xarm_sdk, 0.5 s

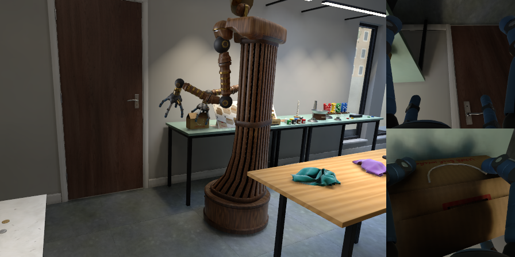R 529 -70 91, 22 24 -95, 91 30 28, 145, tips 0 -86 180, 81 -3 179, -2 79 179, -78 1 179. L 535 325 220, 45 -12 -88, -31 91 -28, 195, tips 0 110 179, 110 0 179, 0 -110 179, -110 0 179. Base. Camera -1118 2056 557, 61 -76 -20, -77 -63 3
right.set_servo_cartesian([528.6, -69.6, 90.9, 163.3, -8.7, 110.7])
right.set_gripper_position(632)
right.move_thumb(0.0, -86.3, 179.7)
right.move_index(81.3, -2.6, 179.3)
right.move_middle(-2.1, 78.6, 179.4)
right.move_ring(-78.1, 0.8, 179.5)
left.set_servo_cartesian([535.0, 325.0, 219.8, -162.3, 21.8, -154.4])
left.set_gripper_position(850)
left.move_thumb(0.0, 109.8, 178.8)
left.move_index(109.8, 0.0, 178.8)
left.move_middle(-0.2, -110.1, 178.8)
left.move_ring(-109.8, 0.0, 178.8)
base.move(0.0, 0.0, 0.0)

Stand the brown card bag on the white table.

right.set_servo_cartesian([528.7, -69.5, 133.8, 163.2, -8.7, 110.7])
right.set_gripper_position(567)
right.move_thumb(0.0, -79.0, 180.1)
right.move_index(65.5, 1.8, 179.3)
right.move_middle(3.9, 66.6, 179.4)
right.move_ring(-65.9, -3.3, 179.4)
left.set_servo_cartesian([534.6, 325.0, 220.0, -162.3, 21.8, -154.4])
left.move_index(109.9, 0.0, 178.8)
left.move_middle(-0.3, -109.7, 178.9)
left.move_ring(-109.9, 0.0, 178.8)
